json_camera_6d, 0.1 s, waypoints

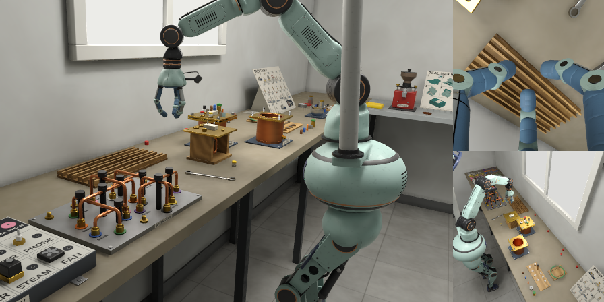R -185 -130 1368, -4 96 28, -23 27 -94, 30, tips 0 -23 146, 19 11 147, -20 11 146. Base. Camera 1306, 5 -96 -28
{"arm": {"position": [-0.185, -0.130, 1.368], "rotation": [0.973, 0.103, -0.205, -0.226, 0.268, -0.937], "gripper": 0.030, "thumb": [0.000, -0.023, 0.146], "index": [0.019, 0.011, 0.147], "middle": [-0.020, 0.011, 0.146]}, "base": [0.000, 0.000, 0.000]}

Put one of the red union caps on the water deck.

{"arm": {"position": [-0.185, -0.129, 1.367], "rotation": [0.972, 0.106, -0.208, -0.229, 0.266, -0.936], "gripper": 0.030, "thumb": [0.000, -0.024, 0.146], "index": [0.019, 0.011, 0.147], "middle": [-0.020, 0.011, 0.146]}, "base": [0.010, -0.041, -0.002]}
